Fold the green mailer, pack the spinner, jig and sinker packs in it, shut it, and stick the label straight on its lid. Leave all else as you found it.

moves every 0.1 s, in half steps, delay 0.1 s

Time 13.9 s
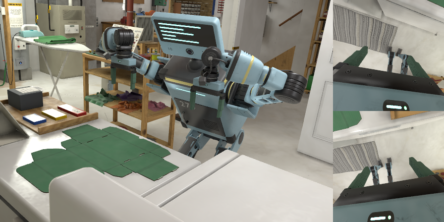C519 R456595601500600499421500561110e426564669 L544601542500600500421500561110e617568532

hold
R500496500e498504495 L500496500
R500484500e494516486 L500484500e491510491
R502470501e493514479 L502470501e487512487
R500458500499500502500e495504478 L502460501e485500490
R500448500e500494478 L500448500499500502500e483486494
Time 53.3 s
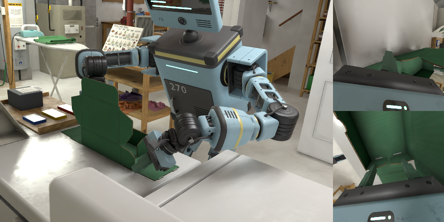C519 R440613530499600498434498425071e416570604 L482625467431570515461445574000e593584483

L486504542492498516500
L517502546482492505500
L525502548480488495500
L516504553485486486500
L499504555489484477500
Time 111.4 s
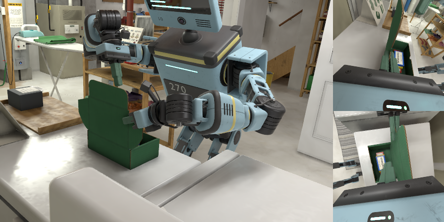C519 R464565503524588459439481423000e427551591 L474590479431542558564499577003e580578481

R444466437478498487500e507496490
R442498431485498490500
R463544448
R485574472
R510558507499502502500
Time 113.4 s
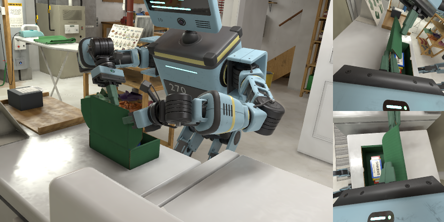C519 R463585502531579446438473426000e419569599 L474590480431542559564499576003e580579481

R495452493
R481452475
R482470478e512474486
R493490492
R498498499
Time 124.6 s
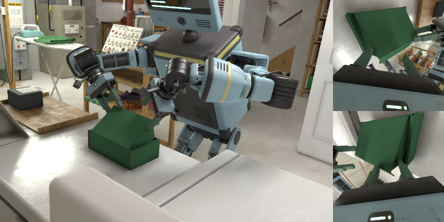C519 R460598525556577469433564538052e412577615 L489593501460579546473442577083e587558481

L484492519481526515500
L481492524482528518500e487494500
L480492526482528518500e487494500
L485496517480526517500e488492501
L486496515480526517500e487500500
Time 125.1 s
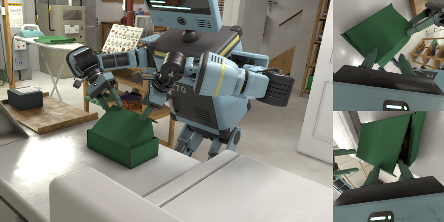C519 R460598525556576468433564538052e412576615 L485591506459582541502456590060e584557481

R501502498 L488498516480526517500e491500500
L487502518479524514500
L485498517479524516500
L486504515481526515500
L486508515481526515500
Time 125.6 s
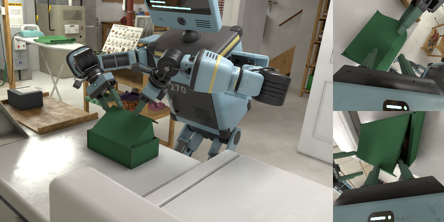C519 R460598525556576468434565538052e412577615 L481590510456583535529476593060e581556481

L486510515480526517500
L486510515479526516500
L488512514479526514500
R500502500500500500529 L488514512481526515500
L488514512480526517500
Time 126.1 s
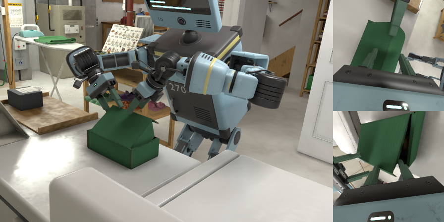C519 R460598525556576468434564538052e412577615 L477593514452582531554499584060e578558481

R484494488498504499500 L486516515482522513500e488502501
R457484465497508496500 L481520520488514510500
R436486444497512496473 L485518517493508505500
R432504426496514496500 L494514508
R433522418496516496500
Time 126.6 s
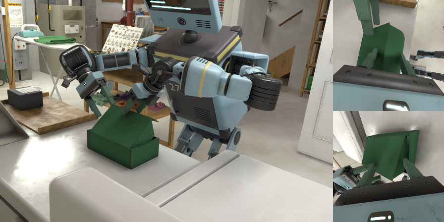C519 R450596516556575463438567541072e413576612 L474597518449581529565514575061e575560481

R438534418496516496500e529502445 L500502500
R456552431496514496500e528510458
R486578457497512496500
R510592485499510497500
R521578503
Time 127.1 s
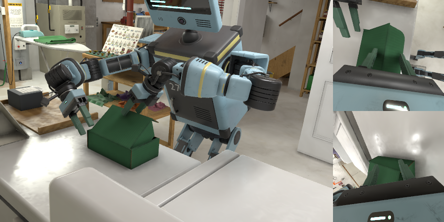C519 R440610500554571455446570546055e420580601 L473597518449581529565514575060e575560481

R516552508
R508524506
hold
hold
hold
L495502497496496503500
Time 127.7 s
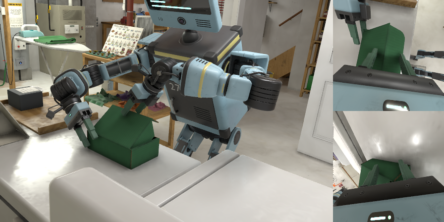C519 R443619501554571454447571546055e420587603 L473597518449581529565514575060e575560481

L491504496493492505500
L487508489493494505500
L487514485496498504500
L484516483503500499500
L485514481511500492500
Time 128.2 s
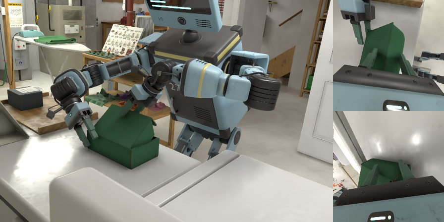C519 R443619501554571454447571546055e420587603 L471599516445580523561520576060e575561481

L485514481513500491500
L487518485511500492500
L495520493501498498497
L502522501490498506509
L506522505483500512500
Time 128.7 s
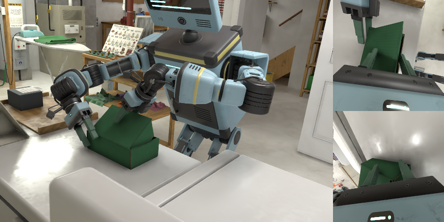C519 R443619501554571454447571546055e420587603 L468602513450581529562511578059e571564481

L507522508482500513500
L507520508483500512500e514498498
L509516509489500508500e512496499
L513510513504500496500
R496496500499498502500 L517508520520500483500
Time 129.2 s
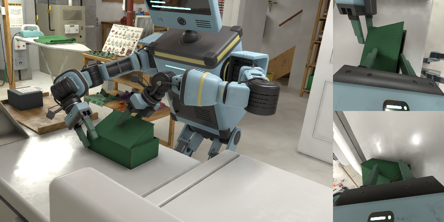C519 R443619501554571454447571546055e420587603 L470607514440578518560529575061e576564481

R474476512498492513500 L515512519528500476500
R450452524497484525500 L512512517529500477500
R440446540498482530500e476446522 L510514516522502482500
R442452554498480530500 L507516512514502489500
R444460564498480530500 L505516507
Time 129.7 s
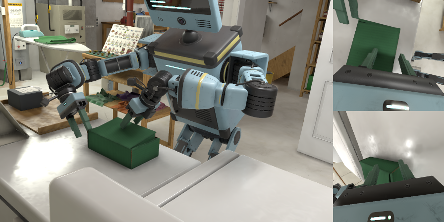C519 R434611506547578458433562540055e417580606 L473609518453582533562504578060e573566481

R446466569497480532500 L503514504
R448468570498480530500 L501512503
R449468571498480530483e475468559 L501510503
R451472572498482530500
R450472574498482530500 L502498501501500498500
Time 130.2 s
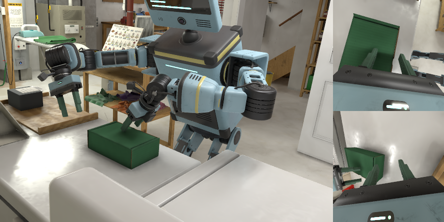C519 R420602524530588463412540524049e409571620 L473612519455582535562501578060e573568481

R450474574498480530500 L506462492497500492500e493468501
R449478575498480530500 L506422479491500487500e487442503
R450482578498480530500 L501406462487500485500e484436505
R452484579498480530500 L496414449487502485500e473442509
R454490580498482530500 L493418438489502486500e470446512
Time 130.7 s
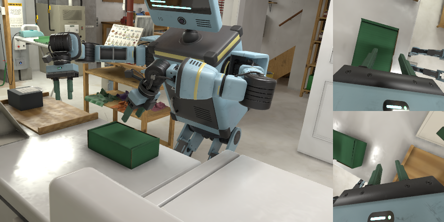C519 R406595544510593464401513506038e405566638 L474599514461587531562500578060e571558482

R455494578498482530500 L489420437489500486500
R456496581498480530500 L488418434487500485500
R457504583499480529500 L490422435487500485500
R459506582498482530500 L487420436487500485500
R459508582498482530500 L488426438488500488500
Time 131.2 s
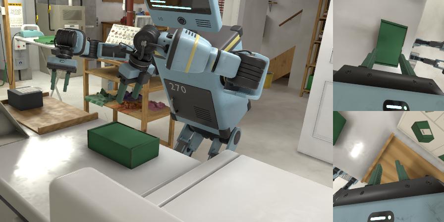C519 R394594566490592462402485488038e406565661 L472577497474594522563500578060e561545486

R459508582498480530500 L494456463493500492500
R459508582498480530500 L498486486e490482511
R461508583498482530500
R461508583498482530500
R459508582497480530500
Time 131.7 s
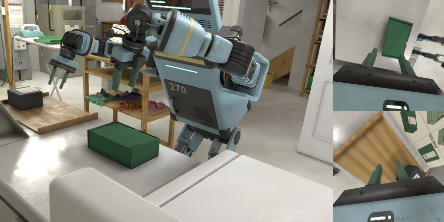C519 R383596589471586457414457472038e415565686 L470567489480597517563499578060e554538491

R459508582497480530500
R459508582498482530500e565486577
R459508582498482530500e566492569
R459506582497480530500
R459508582497480530500
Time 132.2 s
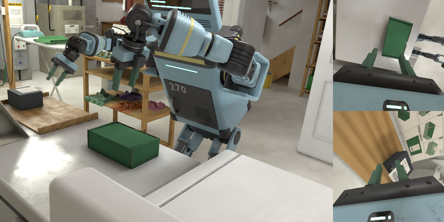C519 R372598611457574449436435460038e432562707 L470566489480597517563500578060e554537491

R460508581498482530500
R465506572497484528500
R478504545498490517500
hold
hold
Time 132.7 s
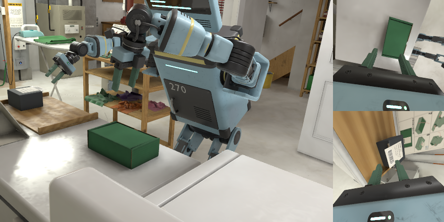C519 R363600630449562440459421454038e446560717 L470567489480597517563500578060e554537491

hold
hold
hold
R479526479
R459550457
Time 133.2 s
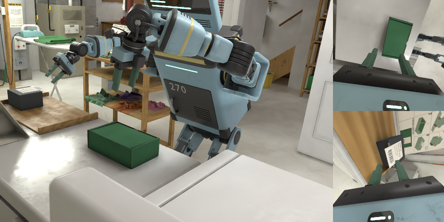C519 R362600630448561440460421453038e446560717 L470567489480597517563500578060e554537491

R453548450
R460526458
R474510471
R486498484
R496486496
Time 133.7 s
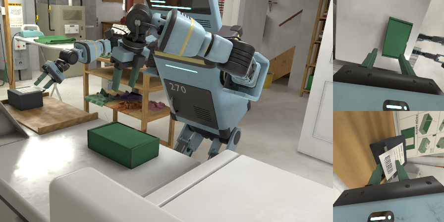C519 R352609619449562440460421453038e433562708 L470567489480597517563500578060e554537491

R502476501
R503482504
hold
hold
R498500499500500500462
hold
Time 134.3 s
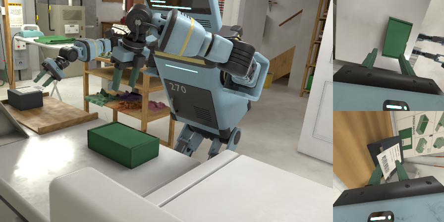C519 R353605619449562440460421453038e433562708 L470567489480597517563500578060e554537491

hold
hold
hold
hold
hold
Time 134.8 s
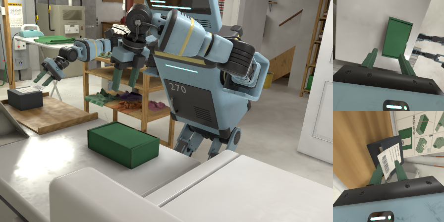C519 R352605619449562440460421453027e433562708 L470567489480597517563500578060e554537491

hold
hold
hold
hold
hold
R503454495e500506500
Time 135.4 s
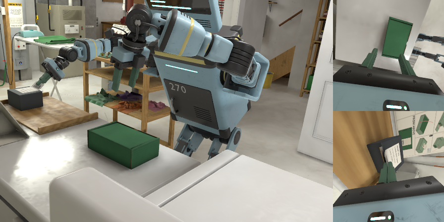C519 R352605619449562440460421453000e433562708 L470567489480597517563500578060e554537491

R508412488e500506500
R530404475
R547418459
R561450441
R568476426
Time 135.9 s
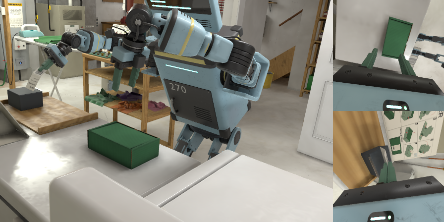C519 R360585612448562440460421453000e433562708 L471567489480597517563500578060e554537491

R573494420
R574502418
R574504418500498500500
R574504418
R574504418
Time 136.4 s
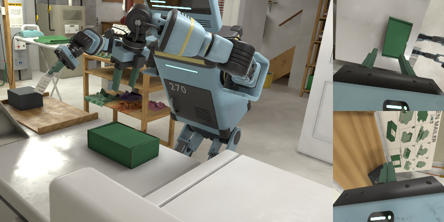C519 R379584591449562440460421453000e425563700 L470567489480597517563500578060e554538491

R574504418
R574504418497500501500e451508418
R573506420496498503500e457508412
R573504420496498503500e459506406
R576504424496498503500
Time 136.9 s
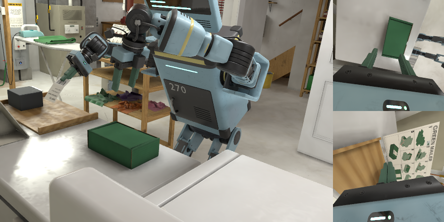C519 R399585569448560439461420454000e412565679 L470567489480597517563500578060e554538491

R580502424496498504500
R581506426
R582506429496498503500
R584504430496498503500e499504377
R585504433496498504500e508500375
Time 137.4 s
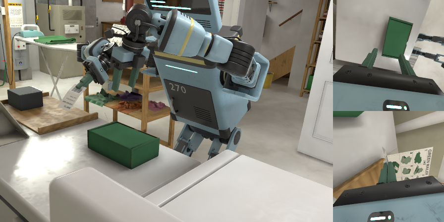C519 R421586549448556436464417457000e405568649 L470567489480597517563500578060e554538491

R585502433e517502375
R585506433496500503500e528506376
R586502431494498504500e540502379
R586504431
R586504431496498503500
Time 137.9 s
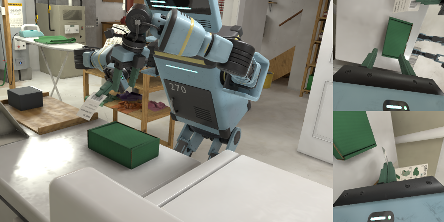C519 R444587530446552433467415460000e411569616 L470567489480597517563500578060e554537491

R585506433
R584510434
R574514445e559502426
R559518458e549502446
R531512478
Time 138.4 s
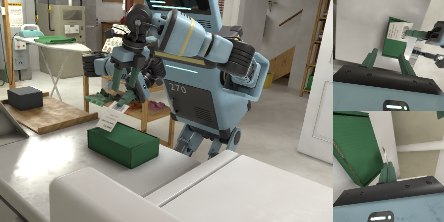C519 R465590513446551433469414460000e427570590 L470567488480597517563500578060e554538491

hold
hold
R499500502
R500502500
R501516498499502502500
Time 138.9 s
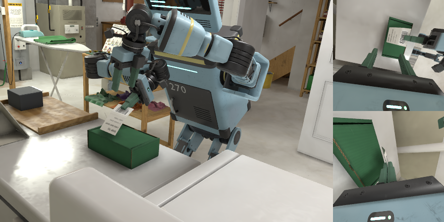C519 R468591512446550432469414460000e430571586 L470567489480597517563500578060e554538491

R502530496
R506530501502502501500
R509522509 L505502498
R511520514 L525508490
R511524514 L547514481501500503500
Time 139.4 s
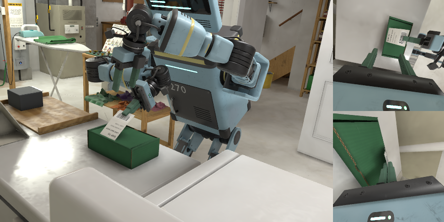C519 R469597513445550434469414461000e431574586 L471567488480597517563500578060e554538491

R512532512 L558518477503500504500
R511536510 L561518476504500504500
R507536508 L559518476504500504500
R504534506 L559518476503500504500
R503520504 L558518477503500504500e562516488
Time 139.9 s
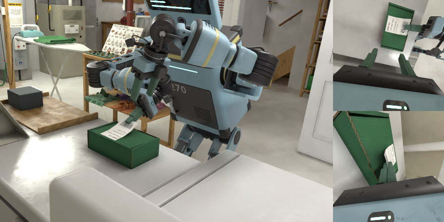C519 R472606515445550433469414461000e432579586 L487572482476595519562500578060e570543484

R501508503500500500510 L558518477e562512493
Re500494500 L559518476503500504500e560514496
R501498503 L555518478
R510488512 L534510486502500501500
R516480521503500499500
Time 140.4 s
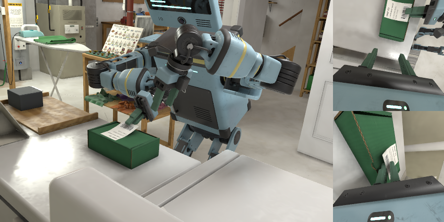C519 R472608516445550433469413461010e432580586 L502577476473594521562500578060e587547482

R505474507512500490500 L500500500
R487476485522500482490
R477488471527500478500
R474502467527500478500
R472510466527500478500
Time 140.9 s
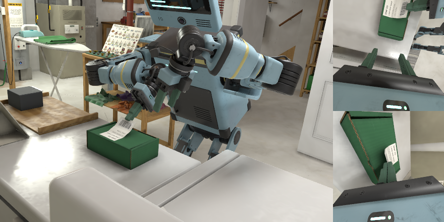C519 R471603514453567443458426448000e432578586 L502577476474594521562500578060e588548482

R472510466527500478500
R472508466527500478500
R472508466527498478500
R472508466527498478500
R474510467524500478500
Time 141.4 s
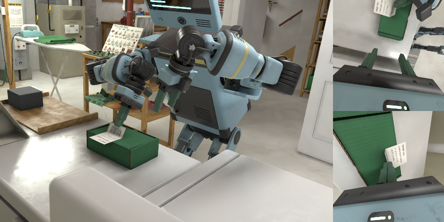C519 R463605505469588463446452431000e433577585 L502577476474594521562500578060e588548482

R481520475513500487500
R489526486 L500500500
R494528495500500500500
R496524498
R496514498
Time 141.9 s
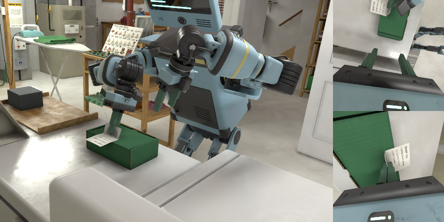C519 R460609501477593470442463428000e435577582 L502576476474594521562500578060e588548482

R501506503
R520506528e489502508
R539510553
R533518545
R515522519
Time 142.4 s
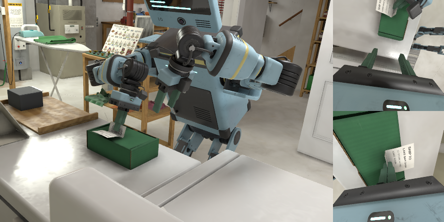C519 R465609507476592469442461428000e433578584 L502577476474594521562500578060e588548482

R505514507
R508504511
R526504533e494490504
R543510553e487486509
R531522545
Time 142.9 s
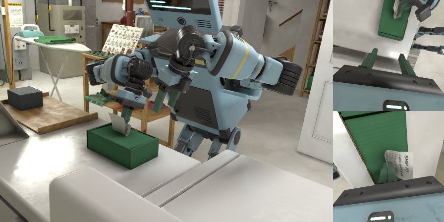C519 R469608511477592469442461428000e433577585 L502577476474594521562500578060e588548482

R513528524
R501518512
R496500512511500501540
R481466520511500501540e488452505
R462434528507500499540e467418526
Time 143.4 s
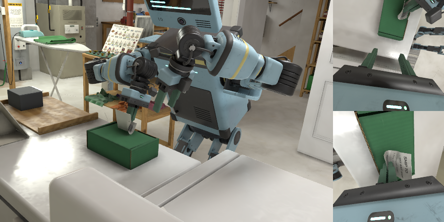C519 R471608516476592469442461428010e431576586 L502577476474594521562500578060e588548482

R437430538503500499540e455422547
R419452547503500499529e445460566
R411466550e446482574
R413472549502500501500
R445482531
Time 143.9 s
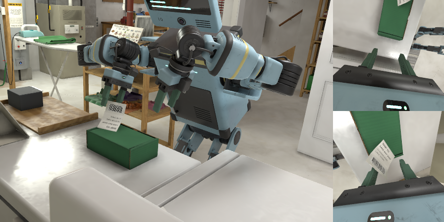C519 R452594527477593471442463428060e419562600 L502577476474594521562500578060e588548482

hold
hold
hold
R498500499
hold
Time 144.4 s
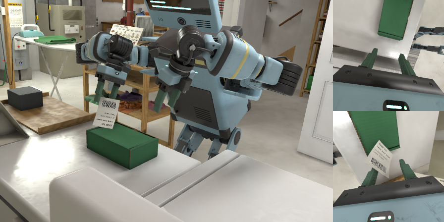C519 R447592529477593471442463428060e415562605 L502577476474594521562500578060e588548482

R503500499496494503497
R505498498490482506500
R509498500487474509497
R510500503484472510500
R512502504484472510488
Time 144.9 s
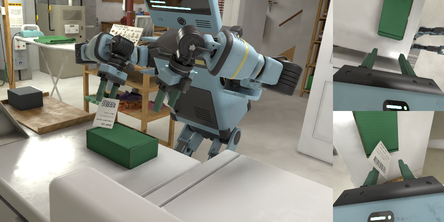C519 R449592529477589461454455423054e414562608 L502577476474594521562500578060e588548482

R511504505487472509500
R510506507487472509486
R507506508484472510500
R505506507484472510486
R505506507486472511500
